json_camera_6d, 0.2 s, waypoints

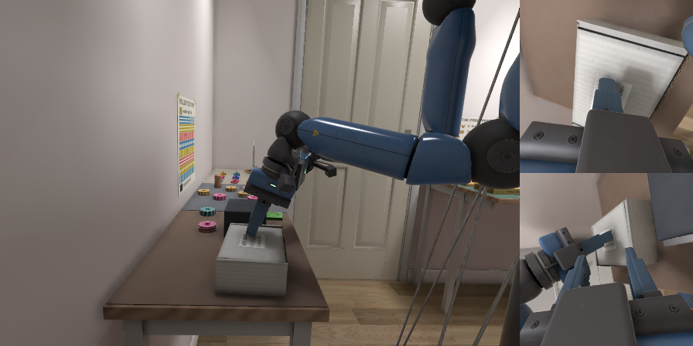R 40 45 684, -54 54 -64, -4 74 67, 50. L -16 117 593, -38 91 16, 93 38 4, 0. Base. Camera 1077, 4 -98 -17
{"right": {"position": [0.040, 0.045, 0.684], "rotation": [-0.839, -0.389, 0.380, -0.042, 0.743, 0.668], "gripper": 0.050}, "left": {"position": [-0.016, 0.117, 0.593], "rotation": [0.022, -0.168, 0.985, 0.925, 0.376, 0.043], "gripper": 0.000}, "base": [0.000, 0.000, 0.000]}

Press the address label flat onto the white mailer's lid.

{"right": {"position": [0.040, 0.045, 0.684], "rotation": [-0.838, -0.392, 0.380, -0.049, 0.747, 0.663], "gripper": 0.050}, "left": {"position": [-0.013, 0.099, 0.579], "rotation": [0.021, -0.172, 0.985, 0.922, 0.385, 0.048], "gripper": 0.040}, "base": [0.000, 0.000, 0.000]}
